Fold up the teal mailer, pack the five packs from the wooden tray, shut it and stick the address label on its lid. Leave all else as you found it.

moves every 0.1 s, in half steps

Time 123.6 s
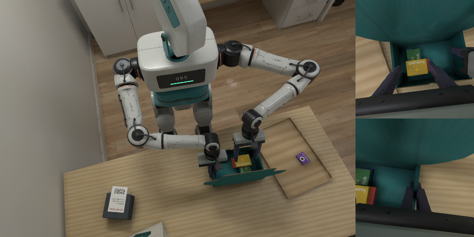C564 R522787306505594467401500487008e444714333 L562768322505594466401500487084e617698391

L580462509500492500500
L600486512500490500500
L606496510500490500500
L606502510502490499500
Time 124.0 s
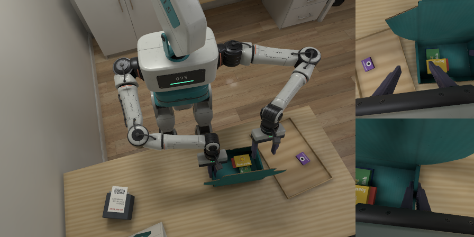C564 R522787306505594467401500487008e444714333 L584765325507594466402500479084e622698407

L604502511502490499500
L604502511500488500500
L606504510499488498500
L605510508499488498500
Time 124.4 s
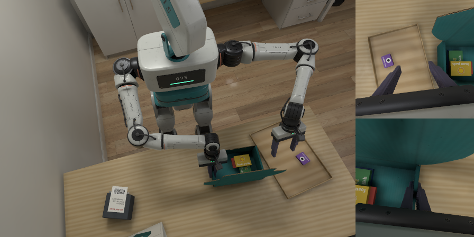C564 R522787306505594467401500487008e444714333 L607766328510594467404500471084e624700420

L603516503500486500500
L601528497500484500500
L597538492499480498500
L594544489499478498500
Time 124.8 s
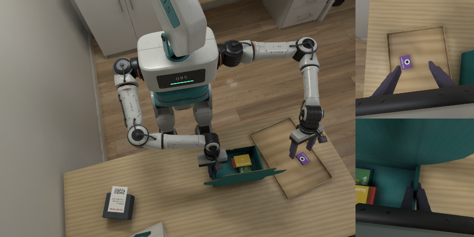C564 R522787306505594467401500487008e444714333 L626772327513594468408499461084e624700423

L587544487499480498500
L555528493
hold
hold
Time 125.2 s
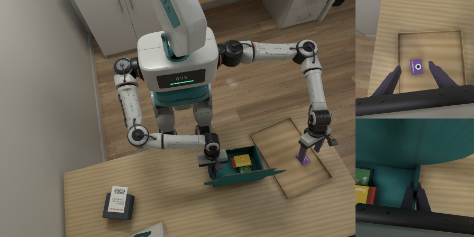C564 R522787306505594467401500487008e444714333 L638777326516594470412500453084e624701420

hold
L499534496500498500480
L498564494
L497568497
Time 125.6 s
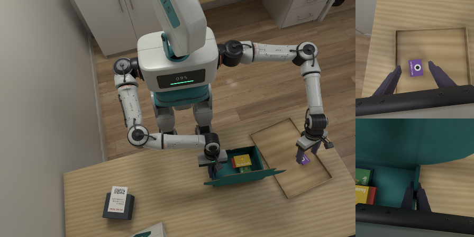C564 R522787306505594467401500487008e444714333 L638786325516594470412500452071e623702418

L498550501
L500528500
hold
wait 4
L500500500500500500460
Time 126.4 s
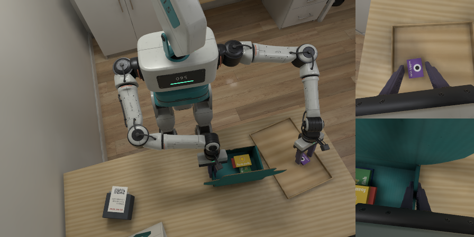C564 R522787306505594467401500487008e444714333 L637791325516594470412500452064e623704417

L500500500500500500460
L500500500500500500460
L500500500500500500460
L500500500500500500460
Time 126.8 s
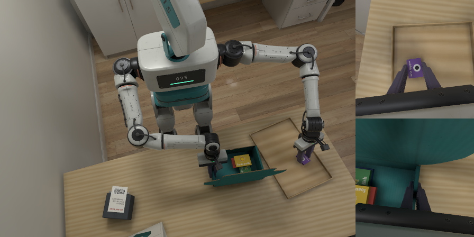C564 R522787306505594467401500487008e444714333 L637791325516594469412500452042e623703417

L499500498502500499490
L499500498502500499490
L499500498500500500490
hold
hold
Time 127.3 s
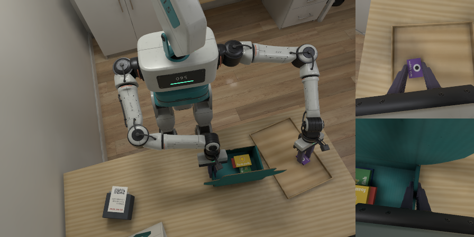C564 R522787306505594467401500487008e444714333 L637791325516594470412500452041e623704417

hold
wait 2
L498458501
L492418501500502500500
L466412506500508500500
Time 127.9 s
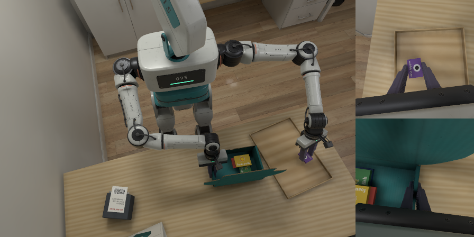C564 R522787306505594467401500487008e444714333 L637782325516594469412500453041e623702419

L438430510500514500500
L421446510500518500500
L412456511503520501500
L404466505503518501500
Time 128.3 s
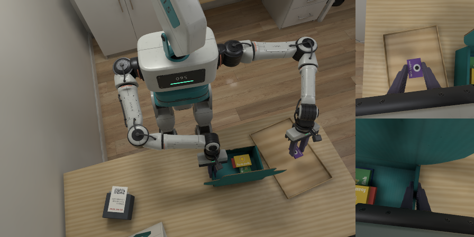C564 R522787306505594467401500487008e444714333 L618768328512594467406500466041e624701423

L400476500501516502500
L399488492501514502500
L400496488501512502500
L398500484501512502500e496496444
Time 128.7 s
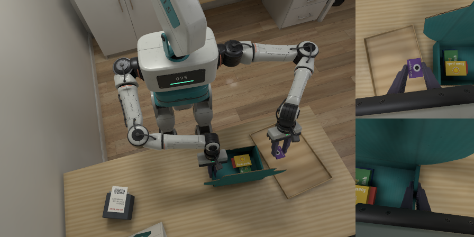C564 R522787306505594467401500487008e444714333 L599766326509594467403500474041e623701417

Re500500500 L398498484500510500500e492492439
L398498484500510500500
L401500485501510502500
L399504486501510502500
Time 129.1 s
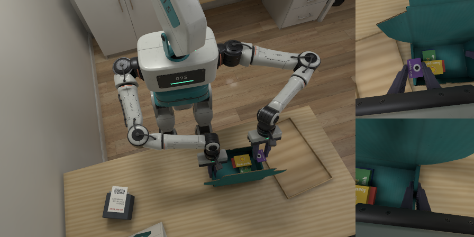C564 R522787306505594467401500487008e444714333 L577765323506594466402500481041e621700403

L405512486500510500500
L434542488500508500500e481510447
L464572494e486518469
L487570498499502503500
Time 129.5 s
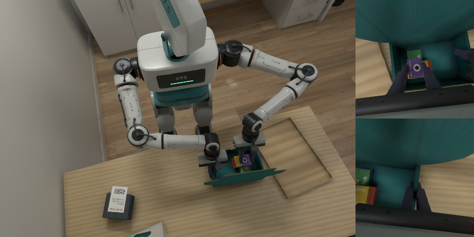C564 R522787306505594467401500487008e444714333 L561776320505594467401500487041e617702390

L498552501
L500528500
L500510500
hold
hold
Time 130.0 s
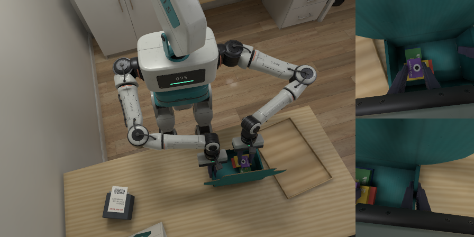C564 R522787306505594467401500487008e444714333 L562781321504594466401500487041e616705390

L500500500500500500512
hold
hold
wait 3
L500498500
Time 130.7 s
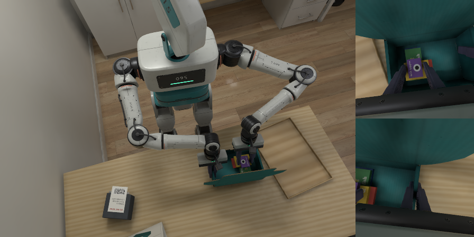C564 R522787306505594467401500487008e444714333 L561781321504594466401500487053e616705390

L500496500
L499488498
R497504499498500501500 L499478498
L500456500500502500500
